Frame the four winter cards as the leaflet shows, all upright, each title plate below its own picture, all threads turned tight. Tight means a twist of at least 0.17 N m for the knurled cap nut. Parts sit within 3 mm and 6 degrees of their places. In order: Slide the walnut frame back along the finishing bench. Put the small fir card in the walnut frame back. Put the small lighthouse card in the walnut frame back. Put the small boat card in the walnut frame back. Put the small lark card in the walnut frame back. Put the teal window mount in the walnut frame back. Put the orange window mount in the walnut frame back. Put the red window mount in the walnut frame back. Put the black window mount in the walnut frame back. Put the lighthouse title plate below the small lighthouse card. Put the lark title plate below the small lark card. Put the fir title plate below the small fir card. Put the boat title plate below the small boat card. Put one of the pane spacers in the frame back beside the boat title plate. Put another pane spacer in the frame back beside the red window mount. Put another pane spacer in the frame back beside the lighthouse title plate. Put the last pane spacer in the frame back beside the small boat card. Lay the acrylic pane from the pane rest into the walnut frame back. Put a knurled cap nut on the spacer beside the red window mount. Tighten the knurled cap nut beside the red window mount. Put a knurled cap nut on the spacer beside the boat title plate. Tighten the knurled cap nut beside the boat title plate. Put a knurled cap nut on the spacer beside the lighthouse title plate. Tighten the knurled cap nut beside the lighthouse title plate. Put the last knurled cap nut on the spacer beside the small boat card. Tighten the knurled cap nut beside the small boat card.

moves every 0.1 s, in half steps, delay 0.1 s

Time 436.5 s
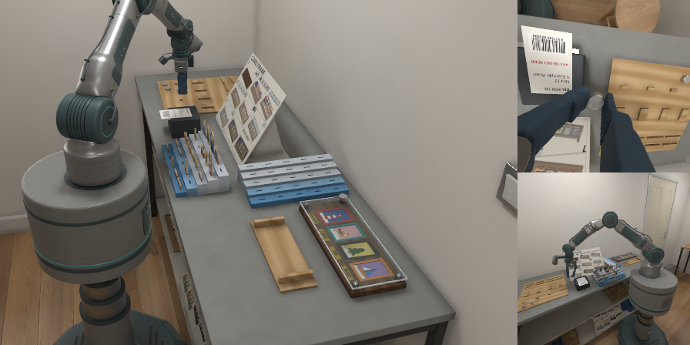C532 R432710745499599516496484599024e410598655

R562456380497528500500
R563462379497528500500
R563468379497528500500
R562474377497528500500
R562480377497528500500
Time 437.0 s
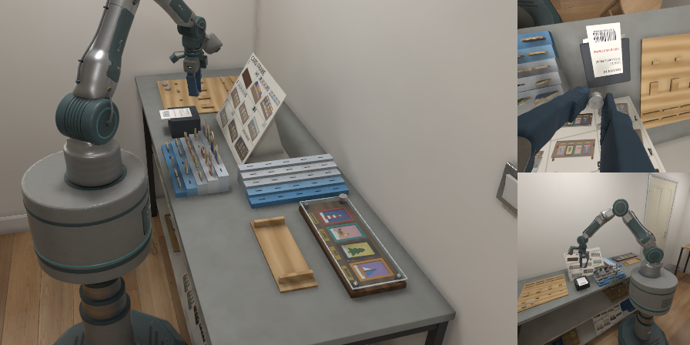C532 R450699713503599515522484596024e415579631

R564484376497528500500
R567488376497530500500
R565492375497530500500
R564496376497528500500
R564500376499528498500
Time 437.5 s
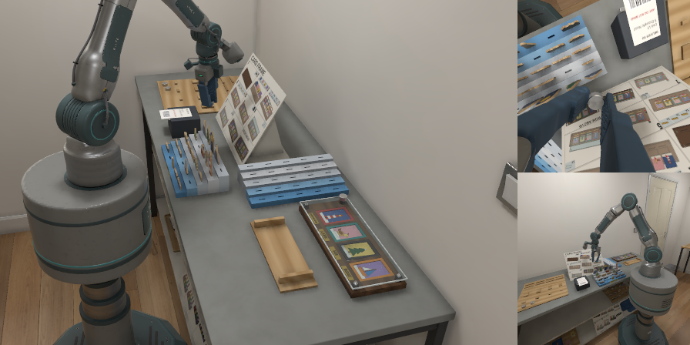C532 R465696685506599514543485589024e417572617

R564502376499528498500
R565504375499530498500
R565508375497530500500
R565510375497528500500
R564512376496528498500
